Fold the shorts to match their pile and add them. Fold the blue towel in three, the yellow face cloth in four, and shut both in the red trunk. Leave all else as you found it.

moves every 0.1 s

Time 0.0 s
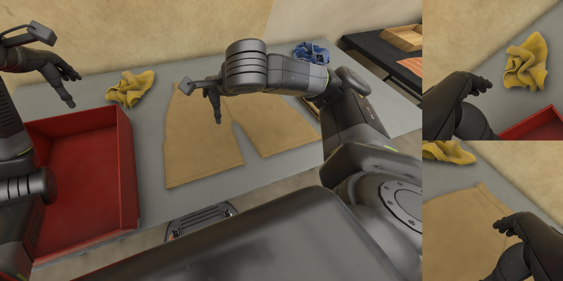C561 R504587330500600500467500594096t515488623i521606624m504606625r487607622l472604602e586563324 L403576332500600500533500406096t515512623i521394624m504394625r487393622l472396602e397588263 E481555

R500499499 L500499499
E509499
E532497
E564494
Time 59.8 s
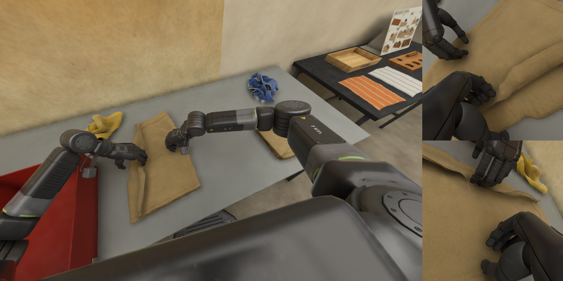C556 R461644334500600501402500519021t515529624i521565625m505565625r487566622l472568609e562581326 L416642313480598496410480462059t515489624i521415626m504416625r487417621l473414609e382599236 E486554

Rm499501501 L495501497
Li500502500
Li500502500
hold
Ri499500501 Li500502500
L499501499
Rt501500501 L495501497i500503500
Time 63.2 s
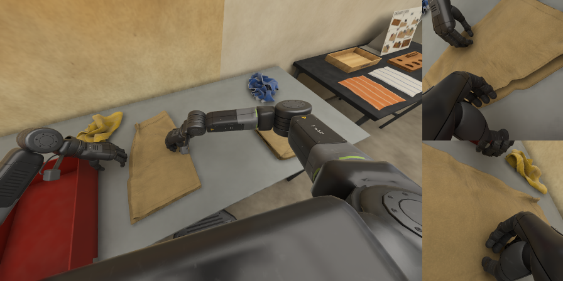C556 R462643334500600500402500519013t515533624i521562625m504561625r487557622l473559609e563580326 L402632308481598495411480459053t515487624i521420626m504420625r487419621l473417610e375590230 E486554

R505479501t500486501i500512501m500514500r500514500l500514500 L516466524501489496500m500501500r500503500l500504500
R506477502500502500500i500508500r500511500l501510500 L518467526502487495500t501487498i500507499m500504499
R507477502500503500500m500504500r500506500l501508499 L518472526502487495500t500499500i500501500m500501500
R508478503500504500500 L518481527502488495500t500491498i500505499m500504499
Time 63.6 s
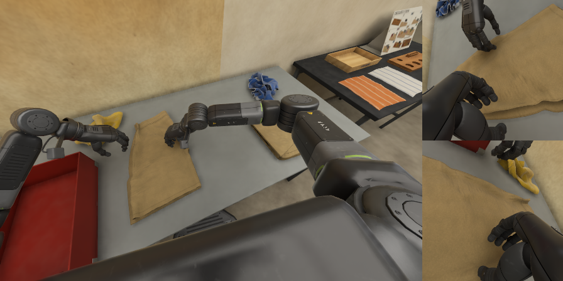C556 R464634335500600500403500522042t515518625i521575626m504576625r487575622l473576610e565576327 L409618319489599494419488443037t516478624i521426625m504424625r487423621l473421610e377591239 E486554

R509478503500505500500 L518489529502488496500t499505501i500498501m500500501
R512479505500507500500 L518496529501489498500i500498500m500499500
R516479507500508500500 L518498529502489499500
R520479510500509500500 L519499530502489499500
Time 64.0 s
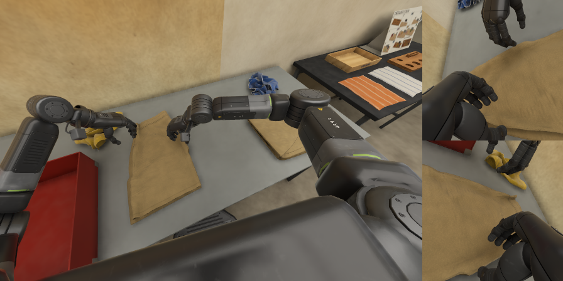C556 R467627337500600500405500530043t515518625i521576626m504576625r487576622l473578609e570571327 L416616330494600494428492431042t515481624i521425625m504424625r487423621l473422610e383593250 E486554

R524479512500510500500 L518499530502489499500
R528479515500510500500 L518499531502489499500
R531480517500510500500 L518500532502489499500
R534479520500510500500 L519500533502489499500
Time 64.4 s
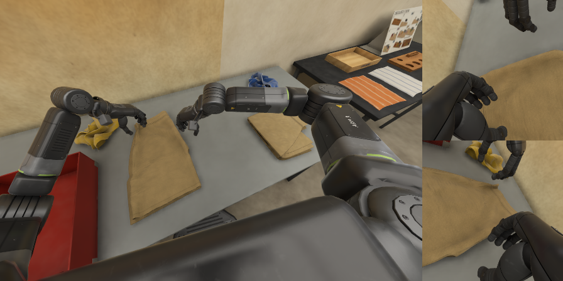C556 R479617344500600500411500545043t515518625i521576626m504576625r487576622l473578609e580567326 L424616345497600496441495419044t515482625i521424625m504423625r487423621l473422610e389595260 E486554

R537479521500509500500 L518500533502490500500
R540480523500509500500 L518501534502490500500
R542480524500509500500 L517502534502489499500
R542481524500509499500 L516502533502490499500
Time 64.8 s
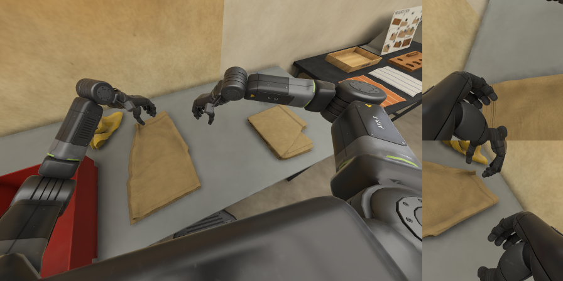C556 R493610352499600500417500555043t515518625i521576626m504576625r487576622l473578609e592561321 L430617358498600497453497412044t515482625i521424625m504423625r487423621l473422610e398594271 E486554

R539483522500508499500 L514502530502491499500
R532487519500507500500 L512502524502493500500
R523490514500505500500 L508501517502494500500
R513494507 L504500509
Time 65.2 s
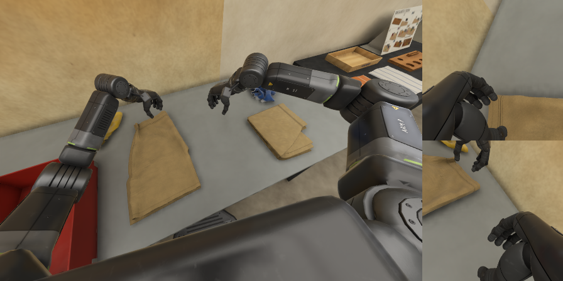C556 R509604362500600500424500565043t515518625i521576626m504576625r487576622l473578609e600558316 L436618371499600499464499407044t515482625i521424625m504423625r487423621l473422610e405593278 E486554

hold
hold
L499499498
hold
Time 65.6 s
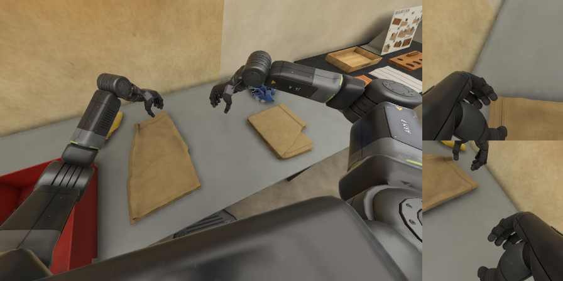C556 R510603363500600500424500565043t515518625i521576626m504576625r487576622l473578609e601558316 L436618372499600500465500406044t515482625i521424625m504423625r487423621l473422610e406593278 E486554

hold
R499499499 L499499498
R498499499 L498499498
hold
hold
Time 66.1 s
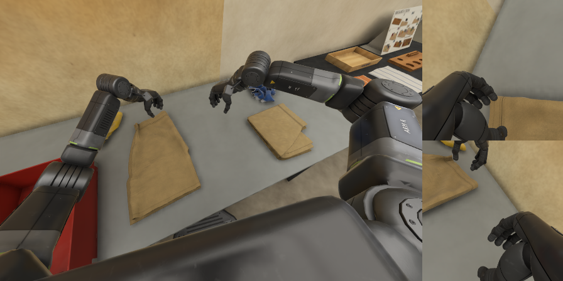C556 R509603363500600500424500565043t515518625i521576626m504576625r487576622l473578609e600558316 L436618371499600500465500406044t515482625i521424625m504423625r487423621l473422610e405593278 E486554

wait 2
R498499497500500501500
R495500494498501503500
R491502490494501506500
R486504485491502509500
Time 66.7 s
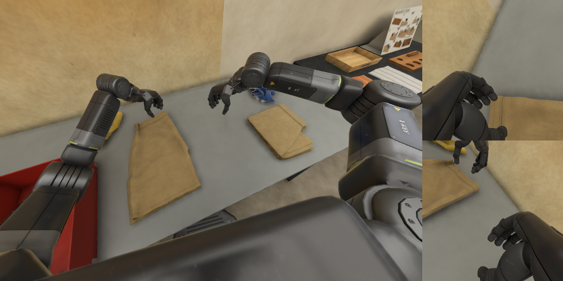C556 R508604361497600498424499566043t515518625i521576626m504576625r487576622l473578609e601559316 L436618371499600500465500406044t515482625i521424625m504423625r487423621l473422610e405593278 E486554

R481505480488503511500e499505500
R477504476484504514500e499505500
R473502472480505518500e499509499
R471500469477507520500e499513498
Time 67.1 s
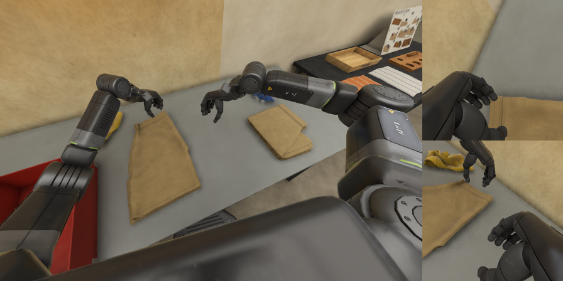C556 R498606350475594475428500570043t515518625i521576626m504576625r487576622l473578609e600562316 L436618371499600500465500406044t515482625i521424625m504423625r487423621l473422610e406593278 E486554

R469495468473509522500e498515498
R469491469469511523500e499516497
R470487473465513524500e499516497
R472483478461516525500e499517496
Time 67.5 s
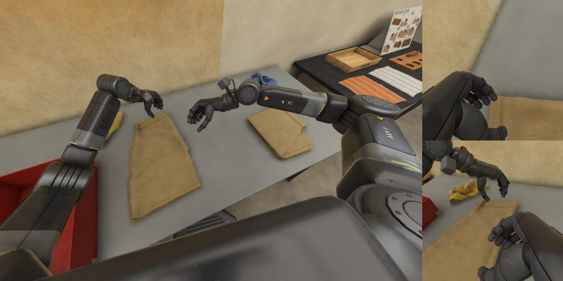C556 R484601337443561446439511578043t515518625i521576626m504576625r487576622l473578609e600568315 L436619372499600500465500406044t515482625i521424625m504423625r487423621l473422610e406593278 E486554

R476482485457518524500e500520494
R481481493453521524500e500522492
R487484503451523523500e500522491
R492490513448525522500e500522490
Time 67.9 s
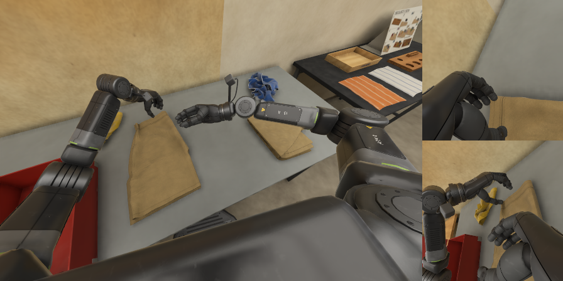C556 R475593334417506444451541577043t515518625i521576626m504576625r487576622l473578609e600577312 L436618372500600500465500406044t515482625i521424625m504423625r487423621l473422610e406593278 E486554

R498497524445527522500e499523490
R501494541442530524500
R503479559443531528500
R505462569447531533500
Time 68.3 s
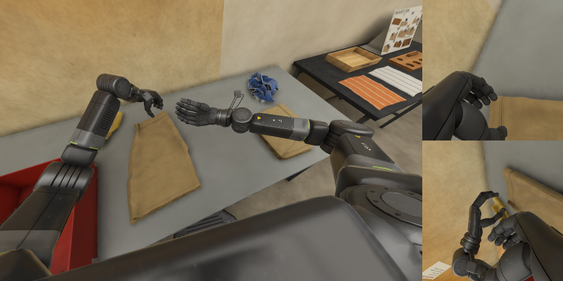C556 R474585354416446511454579540043t515518625i521576626m504576625r487577622l473578609e597585310 L436618372499600500465500406044t515482625i521424625m504423625r487423621l473422610e405593278 E486554

R509457568452528536500e476507512
R513460564453525539500e474503514
R517467555454523541500e474503513
R518476547454521542500e473505511
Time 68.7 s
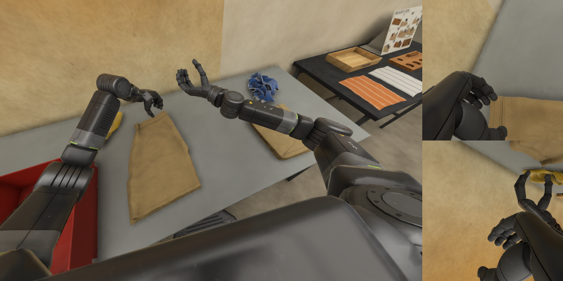C556 R481570383465445576423563510043t515518625i521576626m504576625r487577622l473578609e587588314 L436618372500600500465500406044t515482625i521424625m504423625r487423621l473422610e406593278 E486554

R517485537455519543500e473504510
R514493528457518542500e474503509
R511500519458517541500e474502508
R509508512458516540500e476502507
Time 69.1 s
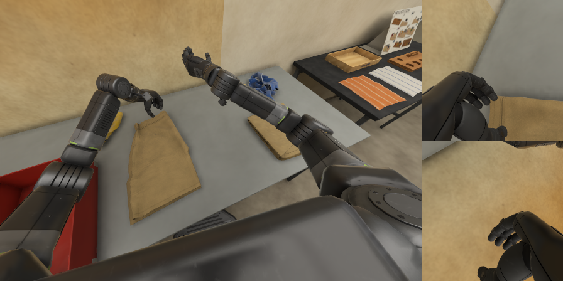C556 R489570398509498600401512509043t515518625i521576626m504576625r487577622l473578609e576589318 L436618371500600500465500406044t515482625i521424625m504423625r487423621l473422610e406593278 E486554

R510518507458517538500e480502504
R515532502456519534500e486503502
R521542497456519528500e493504499
R522546492458517522500e498506498
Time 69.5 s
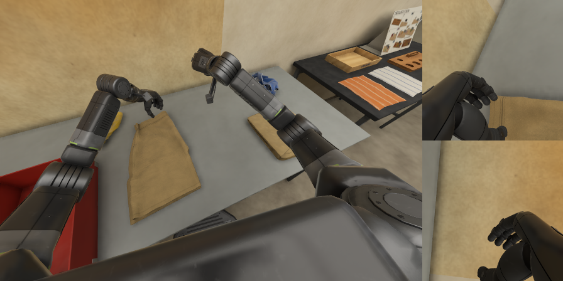C556 R496585398518564575411479539043t515518625i521576626m504576625r487577622l473578609e571591319 L436619371500600500465500406044t515482625i521424625m504423625r487423621l473422610e406593278 E486554

R520541487462516519500e500505497
R516534484466515516500e501504497
R512525483471513513500e501503498
R509521482474510511500e501503498
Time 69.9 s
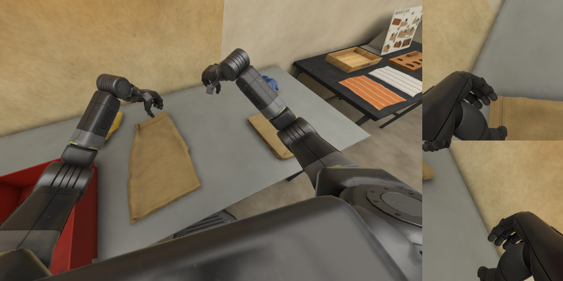C556 R502602391510595530427486567043t515518625i521576626m504576625r487577622l473578609e571593317 L436618371500600500465500406044t515482625i521424625m504423625r487423621l473422610e406593278 E486554

R507515484479509509500e501502498
R506510487483507506500 L500498499
R504507489487505504500
R502504492492503503500
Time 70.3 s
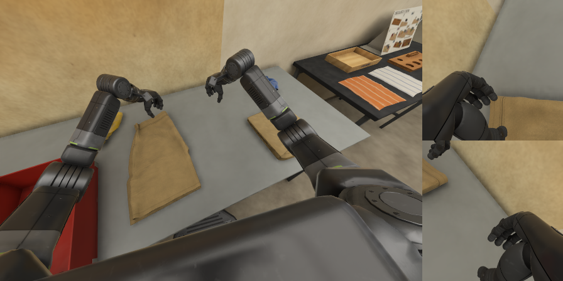C556 R504608385502600505434497575043t515518625i521576626m504576625r487577622l473578609e571594317 L436618371500600500465500406044t515482625i521424625m504423625r487423621l473422610e406593278 E486554

R501501496496502502500
hold
hold
hold
R500499499
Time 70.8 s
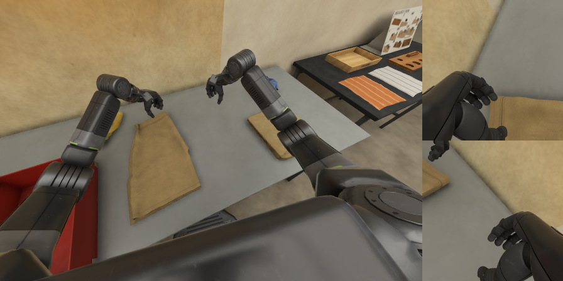C556 R505608383500600499436500577043t515518625i521576626m504576625r487577622l473578609e571594316 L436619371500600500465500406044t515482625i521424625m504423625r487423621l473422610e406593278 E486554

B500500504
B502499516
B505498535
B507497551
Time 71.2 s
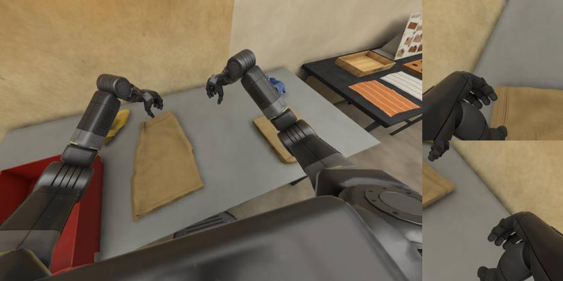C556 R505608383499600500436500577043t515518625i521576626m504576625r487577622l473578609e573594315 L436618372499600500465500406044t515482625i521424625m504423625r487423621l473422610e406593280 E486554

B508496559
B508496560
B507497554
B505498540
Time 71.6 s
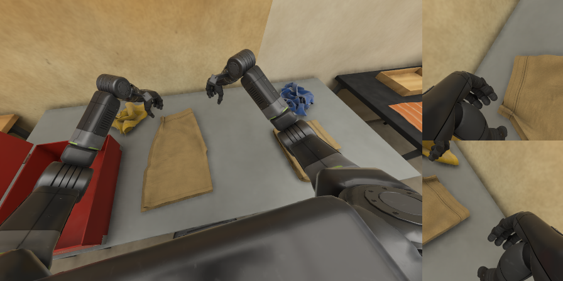C556 R505609383500600500436500577043t515518625i521576626m504576625r487577622l473578609e573594315 L436619371500600500465500406044t515482625i521424625m504423625r487423621l473422610e406593279 E486554

B502499521
hold
hold
hold
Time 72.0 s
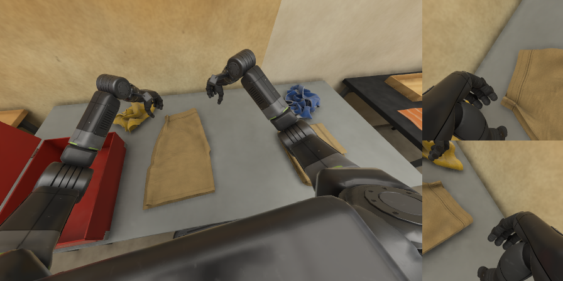C556 R505608383500600500436500577043t515518625i521576626m504576625r487577622l473578609e571594317 L436618371500600500465500406044t515482625i521424625m504423625r487423621l473422610e405593278 E486554

hold
hold
hold
hold
R499499499t500503500i500499500m500499500r500499500l500499500 L501499499t500499500l500499500
